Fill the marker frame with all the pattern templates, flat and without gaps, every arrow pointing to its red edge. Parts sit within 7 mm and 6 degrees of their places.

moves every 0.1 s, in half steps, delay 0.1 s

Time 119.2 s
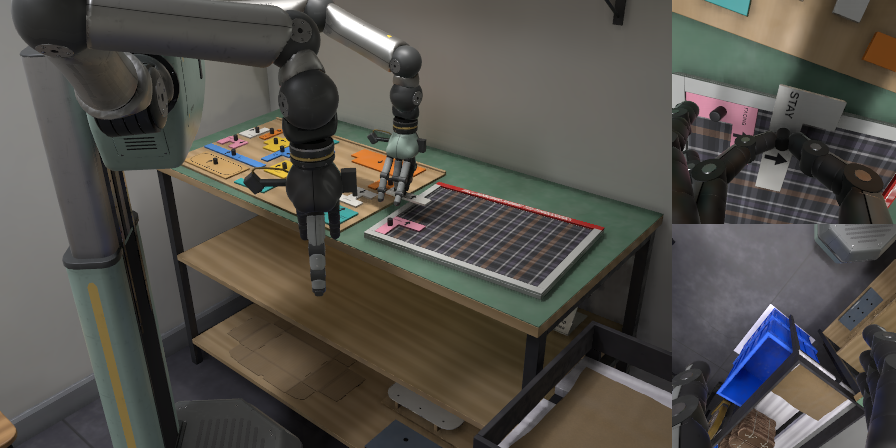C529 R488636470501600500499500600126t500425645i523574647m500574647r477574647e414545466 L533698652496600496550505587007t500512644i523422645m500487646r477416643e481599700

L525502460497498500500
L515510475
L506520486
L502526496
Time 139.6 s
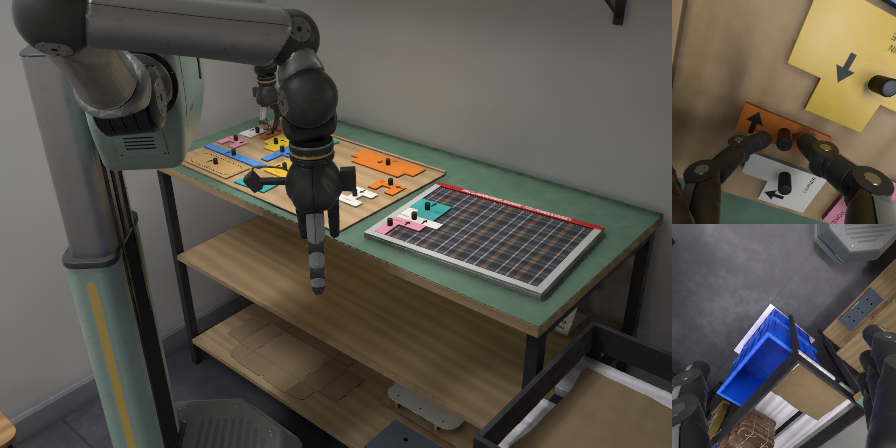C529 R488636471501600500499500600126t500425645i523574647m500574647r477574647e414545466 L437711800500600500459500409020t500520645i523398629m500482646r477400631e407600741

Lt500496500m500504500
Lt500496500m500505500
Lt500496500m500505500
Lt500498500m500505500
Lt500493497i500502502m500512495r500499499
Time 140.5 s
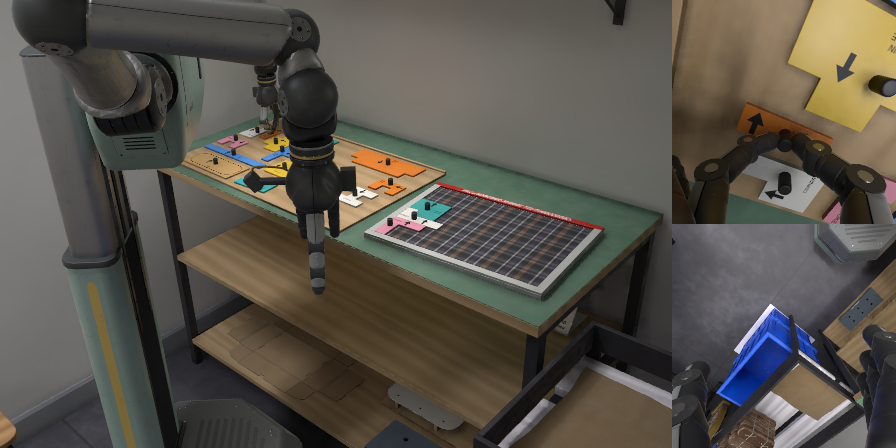C529 R488636471501600500499500600126t500425645i523574647m500574647r477574647e414545466 L437711801500600500459500409008t500514644i523402633m500489646r477406636e407600741

L497486497i500507505m500531482r500503502
L499474499i500507505r500503502
L500462500i500507504r500506503
L499456499i500507504r500505503
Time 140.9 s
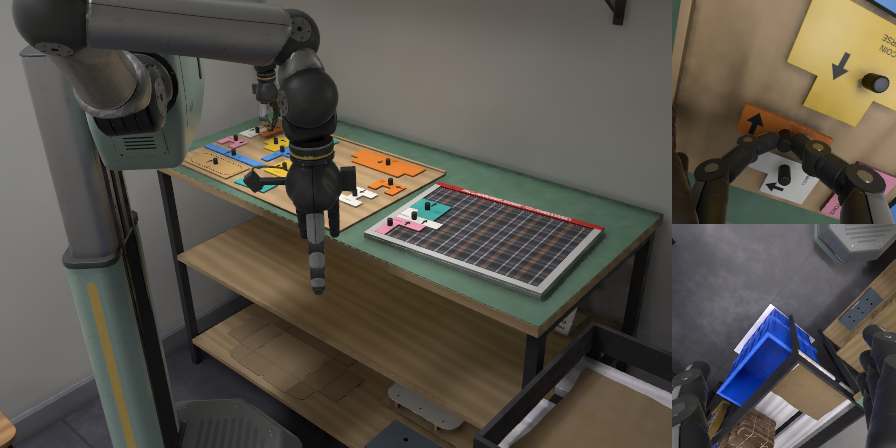C529 R488636471501600500499500600126t500425645i523574647m500574647r477574647e414545466 L437707800500600500459500409007t500514644i523410639m500489646r477410639e406600741

L499456499i500506504r500504502
L499468499i500507504r500505503
L497484500
Li500502501
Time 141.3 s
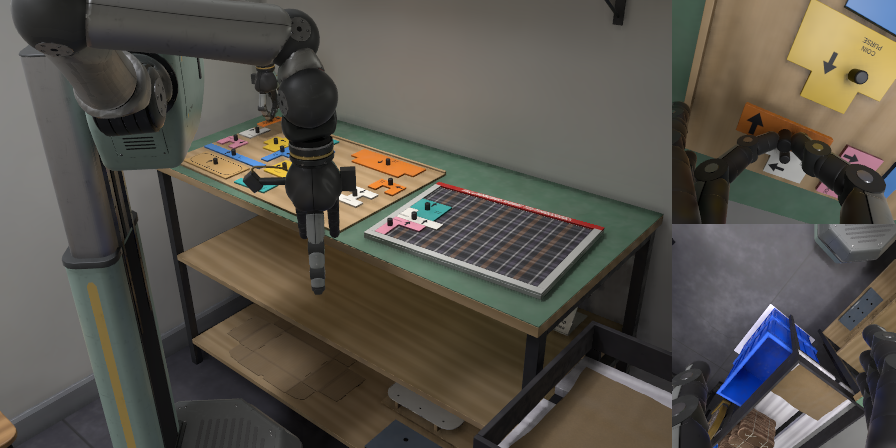C529 R488636471501600500499500600126t500425645i523574647m500574647r477574647e414545466 L436699800501600500459500409007t500514644i523418644m500489646r477416643e402598741

Li500501500
hold
L502494490500504500500
L508488479500514500500i500502501
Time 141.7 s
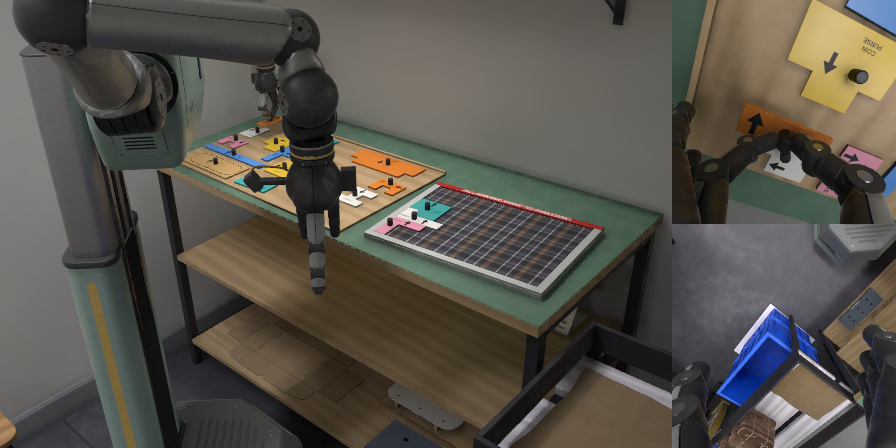C529 R488636471501600500499500600126t500425645i523574647m500574647r477574647e414545466 L437699800500600500459500409007t500514644i523420644m500489646r477419644e403598741

L519488459500528500500e473500498
L531492437500544500500e466500496
L542496416500560500500e466498496
L548496399500572500500
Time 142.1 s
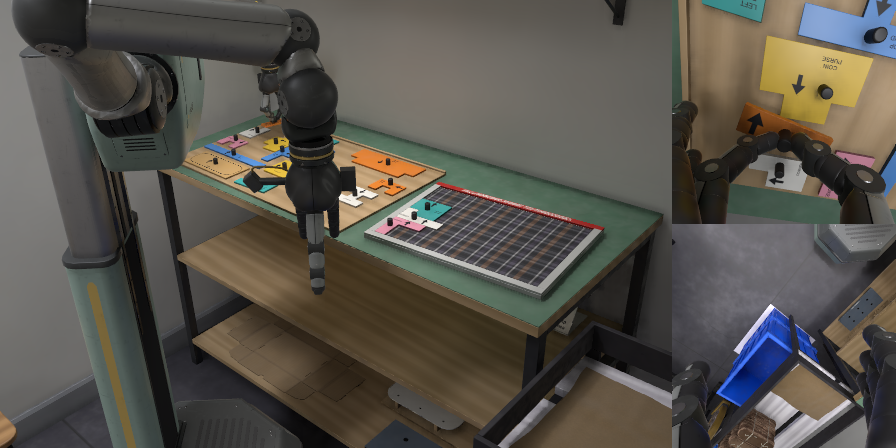C529 R488635471501600500499500600126t500425645i523574647m500574647r477574647e414545466 L442698790500600500436500423007t500514644i523421645m500489646r477419644e397598741

L554498388499578499500
L556498385499580499500
L555498387500580500500
L555498387500582500500
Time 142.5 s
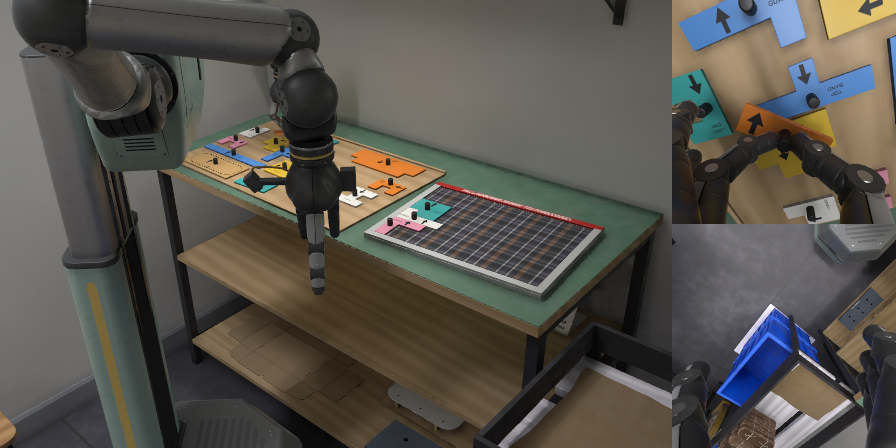C529 R488636471501600500499500600126t500425645i523574647m500574647r477574647e414545466 L454698766500600500404500472007t500514644i523422645m500489646r477419644e393596740

L552498389499580499500
L554498388497580500500
L553498391499578501500
L555498387499580499500
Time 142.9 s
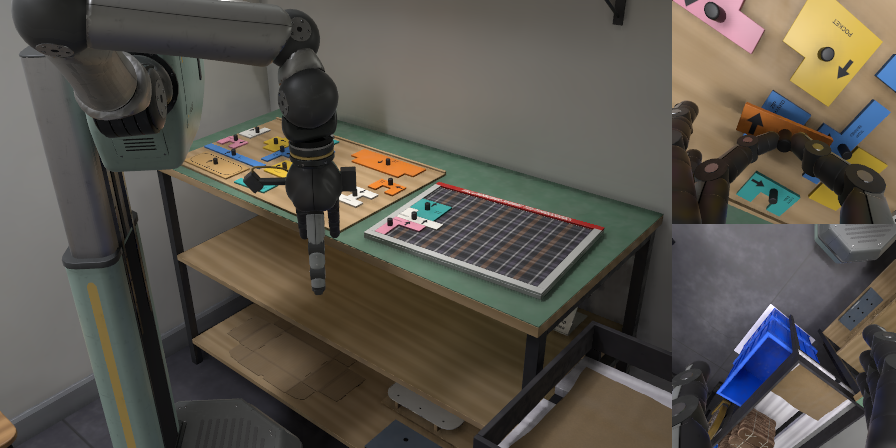C529 R488636471501600500499500600126t500425645i523574647m500574647r477574647e414545466 L467698742500600500406500533007t500514644i523422645m500489646r477419644e398596741

L552498389499580499500
L552498392500580500500
L553498391500578500500e588512494
L552498389499578499500e596506488
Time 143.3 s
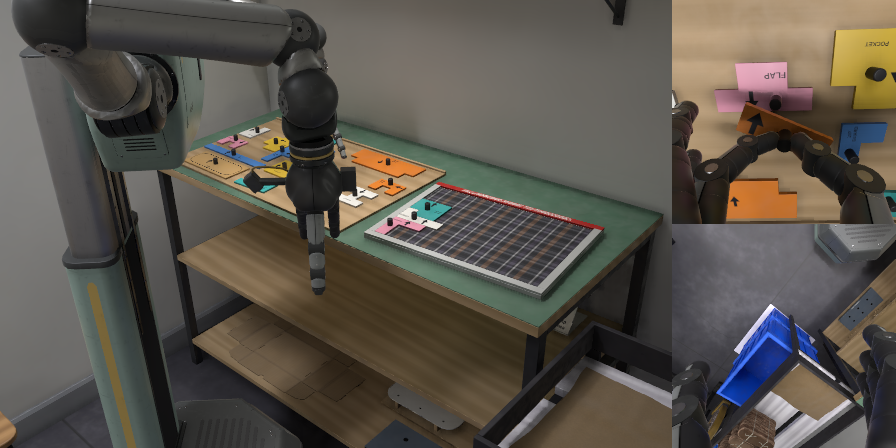C529 R488636471501600500499500600126t500425645i523574647m500574647r477574647e414545466 L479698718500600500442500582007t500514644i523422645m500489646r477419644e413599741

L553498391499578499500e599504480
L555498392499580499500
L552498389500582500500
L552498392500580500500
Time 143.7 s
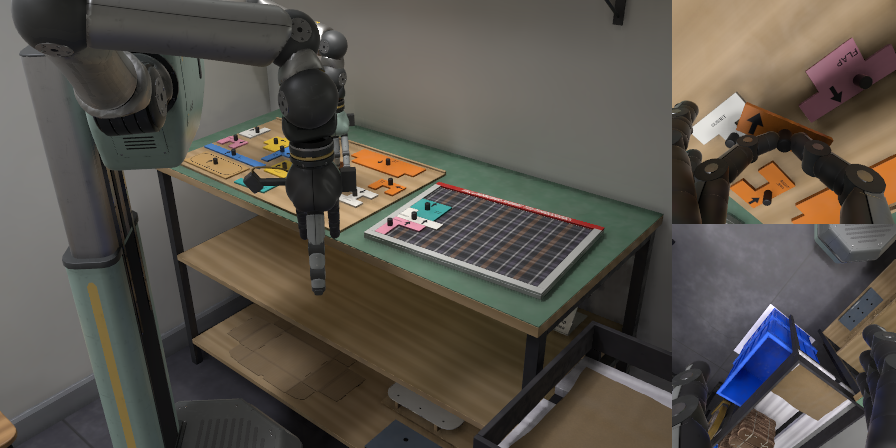C529 R488636471501600500499500600126t500425645i523574647m500574647r477574647e414545466 L492698694500600499500501600007t500514644i523422645m500489646r477419644e435600737

L553498391500580500500
L553498391499578499500e608488433
L553498391499578499500e606476423
L555496392500580497500
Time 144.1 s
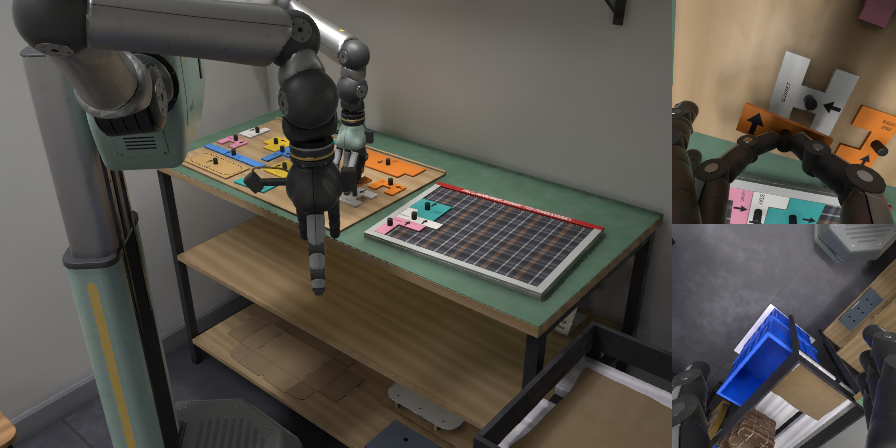C529 R488636471500600500499500600126t500425645i523574647m500574647r477574647e414545466 L504698670499600499558501582007t500514644i523422645m500489646r477419644e458601725

L552498395500580500500
L552498392500580500500
L552500395499578499500
L549500404499574499500
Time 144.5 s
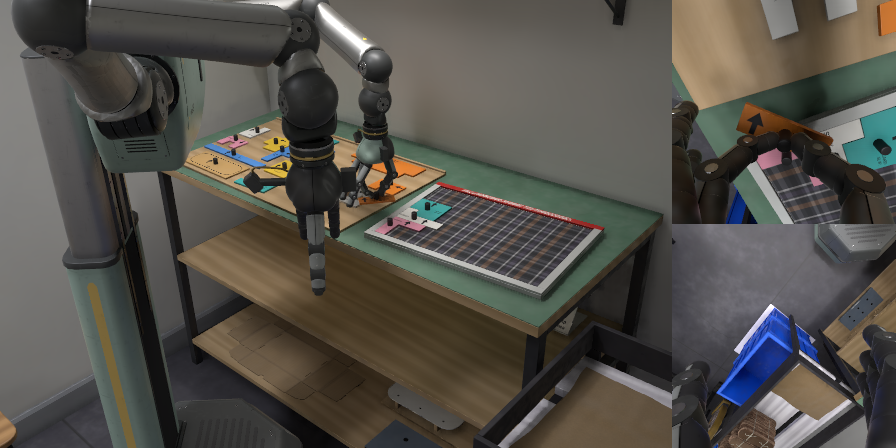C529 R488636470501600500499500600126t500425645i523574647m500574647r477574647e414546466 L516698646498600500594501534007t500514644i523422645m500489646r477419644e478599705

L543498412500568497500
L537498426500556497500
L531498440499546499500e529488429
L525498454499536499500e520488442
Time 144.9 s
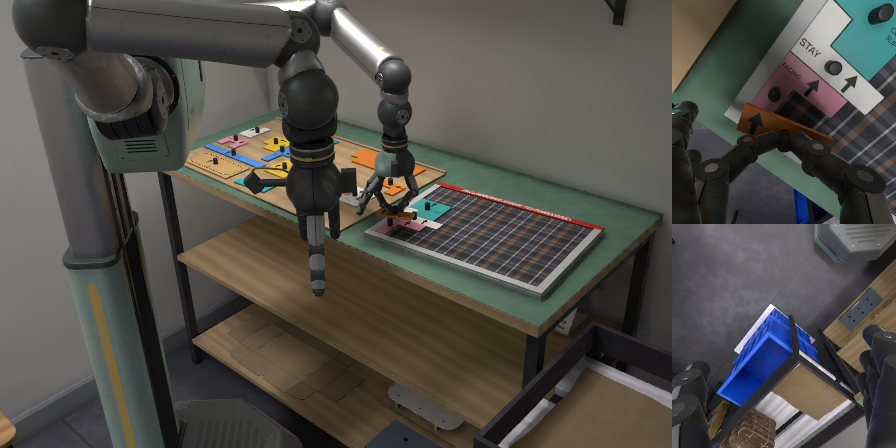C529 R488636470501600500499500600126t500425645i523574647m500574647r477574647e414546466 L526698627499600501599501487007t500514644i523422645m500489646r477419644e489598685

L516504465499526499500e515496455
L508514479500518500500e512512466
L504518490501510499500
L500528500
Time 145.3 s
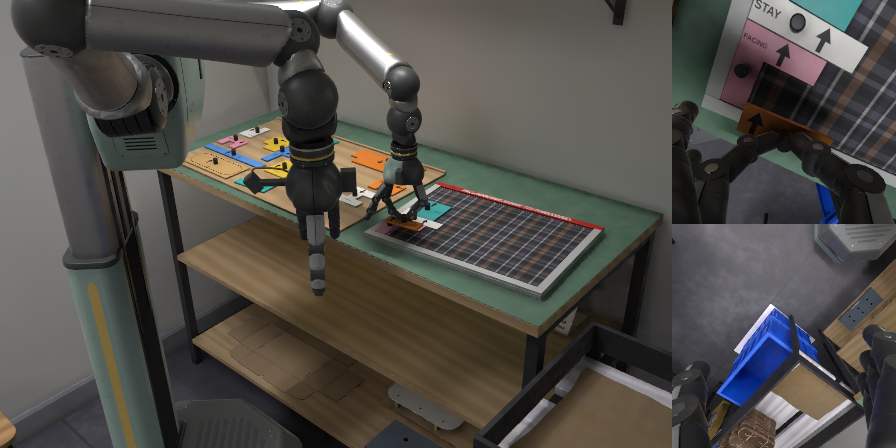C529 R488636470501600500499500600126t500425645i523574647m500574647r477574647e414545466 L530700620499600501595502469007t500514644i523422645m500489646r477419644e492597675

L499528501499500499500
L497526503
L497516503
L497506503
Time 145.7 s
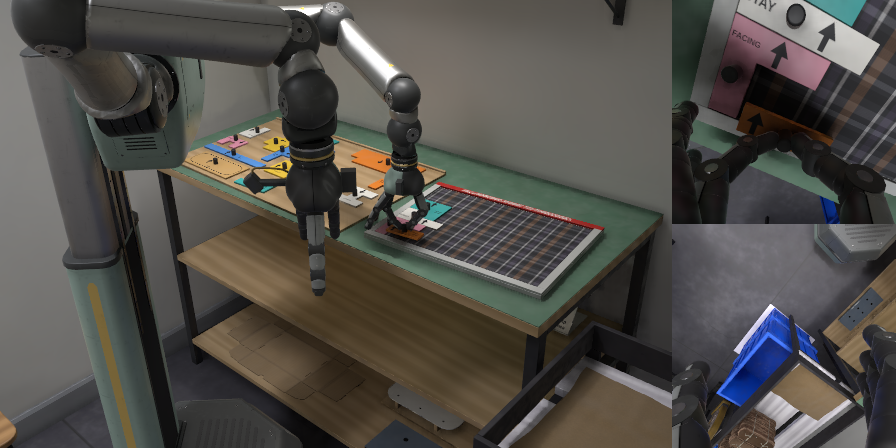C529 R488636470501600500499500600126t500425645i523574647m500574647r477574647e414545466 L530706620499600501595501469007t500514644i523422645m500489646r477419644e492601674

hold
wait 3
L496498504
hold
hold
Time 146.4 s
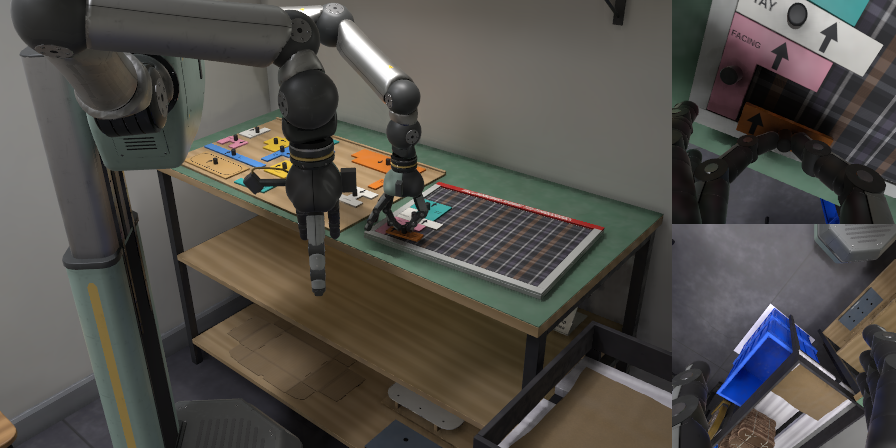C529 R488636470501600500499500600126t500425645i523574647m500574647r477574647e414545466 L530706620499600501595501469007t500514644i523422645m500489646r477419644e492601674

hold
L498500504
L500502506500502503500
L500504506
L498502504
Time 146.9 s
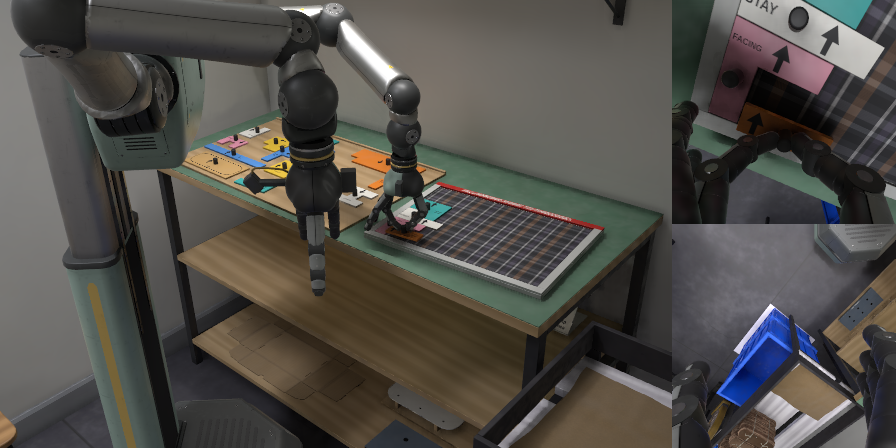C529 R488636470501600500499500600126t500425645i523574647m500574647r477574647e414545466 L530707621498600501595502468007t500514644i523422645m500489646r477419644e492602674

L498502504
L500504503
L499506501
L497506500
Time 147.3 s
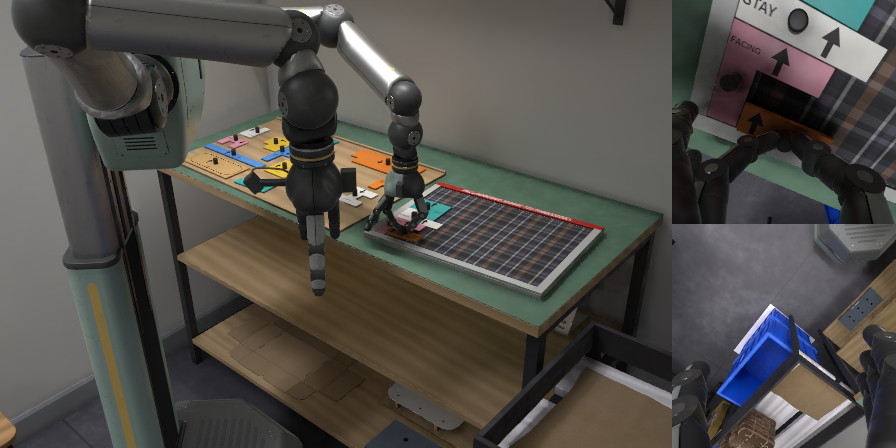C529 R488636470501600500499500600126t500425645i523574647m500574647r477574647e414545466 L530708621498600501595502468007t500514644i523422645m500489646r477419644e492602674

L496504501
L494502500
L496502501
L496502501
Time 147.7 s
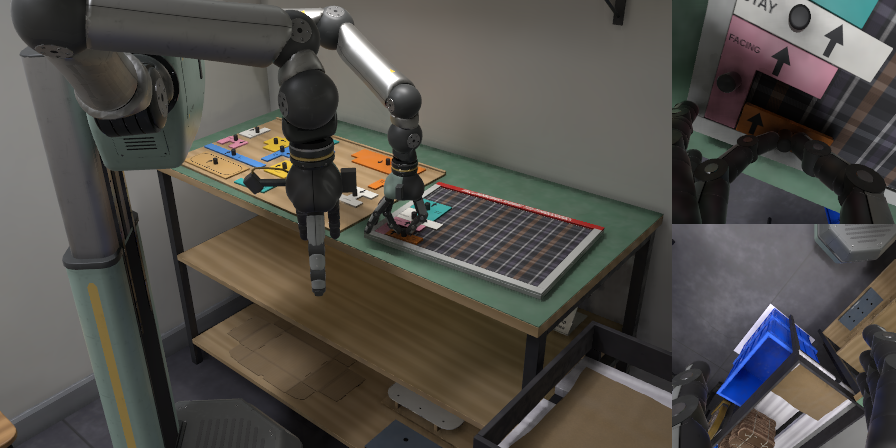C529 R488636470501600500499500600126t500425645i523574647m500574647r477574647e414545466 L529709621498600501595502468007t500514644i523422645m500489646r477419644e492603674

hold
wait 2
Lt500489495m500517492
Lt500499500m500501500
Lt500501500m500499500
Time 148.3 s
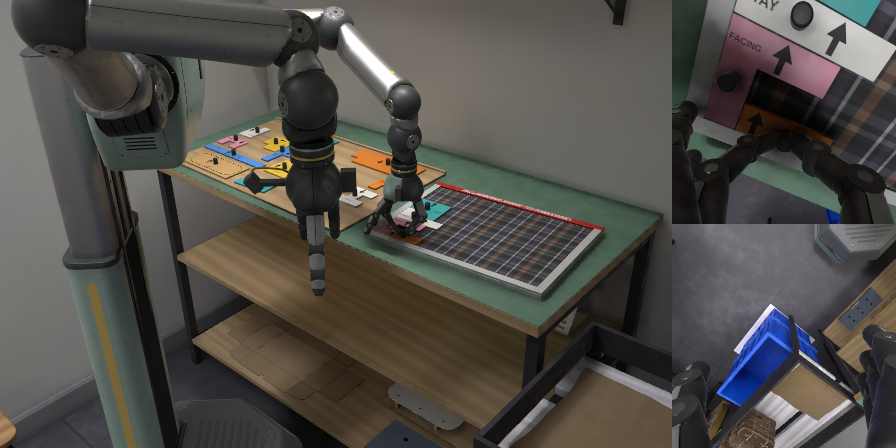C529 R488636470501600500499500600126t500425645i523574647m500574647r477574647e414545466 L529710621498600501595502468008t500514644i523422645m500488646r477419644e492603674

hold
Lt500501499m500500499
L499500501
Lt500505500i500498499m500496500r500499499
Lt500508500i500487493m500493500r500489493
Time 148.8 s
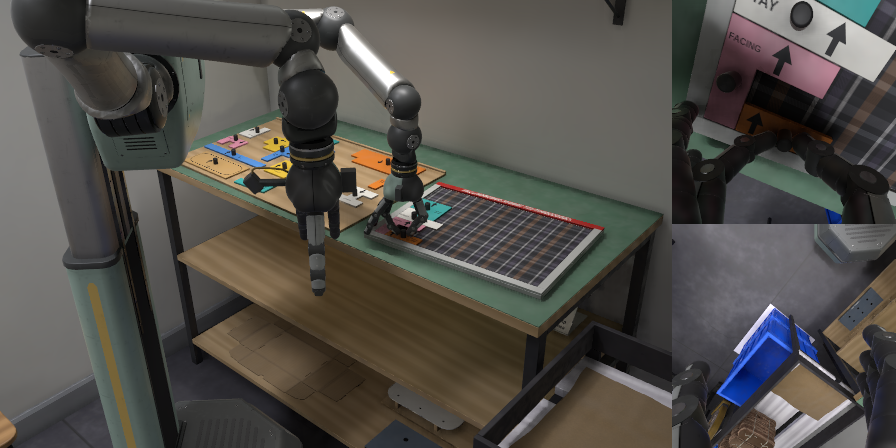C529 R488636470501600500499500600126t500425645i523574647m500574647r477574647e414545466 L529710621498600501595502468013t500516644i523422645m500486646r477419644e492603674

Lt500507501i500486492m500493500r500487492
Lt500503500i500486492m500496500r500487491
L497484503i500489492r500488491
L497458503i500490492r500491493
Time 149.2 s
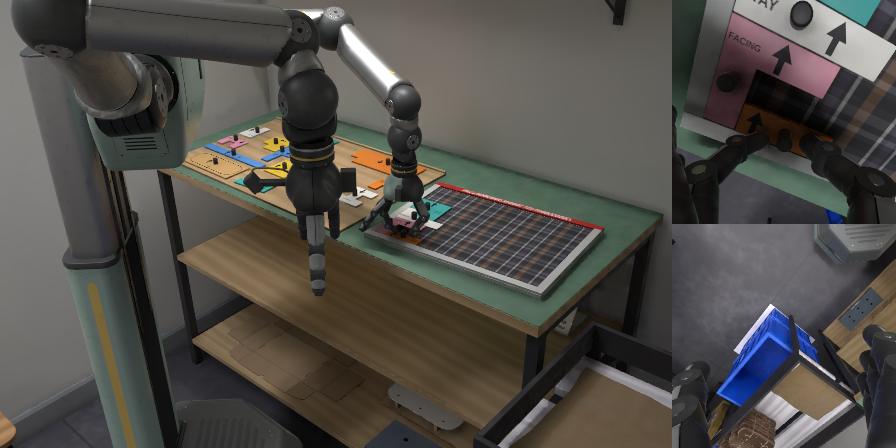C529 R488636470501600500499500600126t500425645i523574647m500574647r477574647e414545466 L529709621498600501595502468025t500522644i523407637m500480646r477406636e492603673

L494450508500496500500i500492493r500493494
L487466521500490500500t500500501
L476484542500482500500
L463492566500470500500
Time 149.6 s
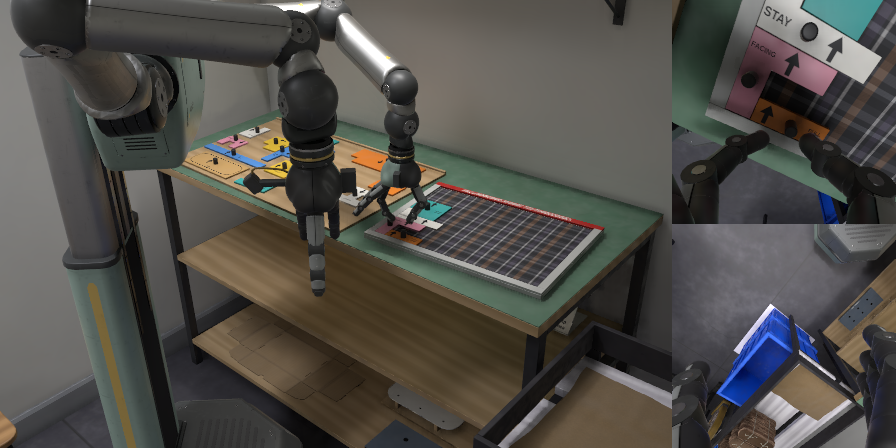C529 R488636470501600500499500600126t500425645i523574647m500574647r477574647e414545466 L527701624498600501596502473025t500522645i523398630m500480646r477399630e491599678

L451498585500460500500
L440500602499452501500r500499500
L435498609499448501500e441498603
L435498612500448500500
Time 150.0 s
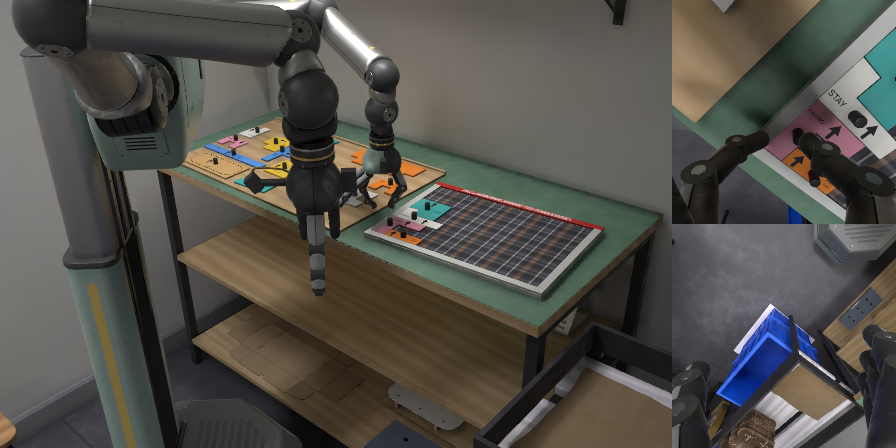C529 R488636470501600500499500600126t500425645i523574647m500574647r477574647e414545466 L516701644498600500600502505025t500522645i523398629m500480646r477397629e483600697

L434498613500448500500
L434500613500448500500
L435500612500448500500
L435500612500446503500
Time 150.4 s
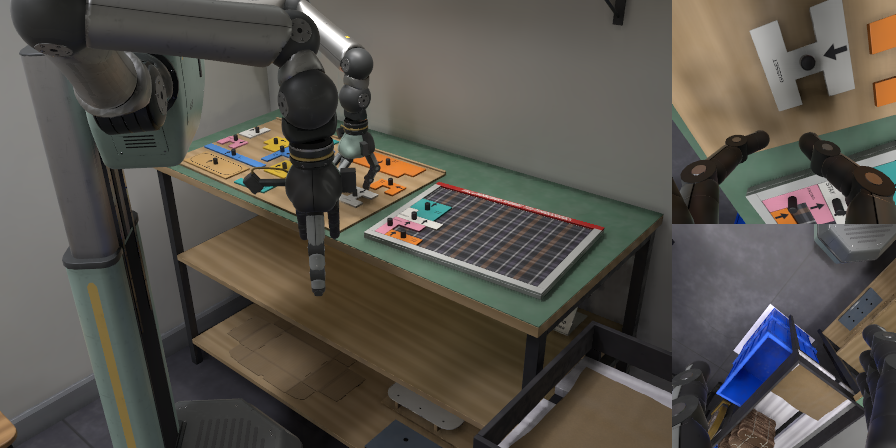C529 R488636470501600500499500600126t500425645i523574647m500574647r477574647e414545465 L502701668499600499590501543025t500522645i523398629m500480646r477397629e465599719

L437498613500446503500
L438498609500448500500
L435500612500446500500
L435500612500448500500
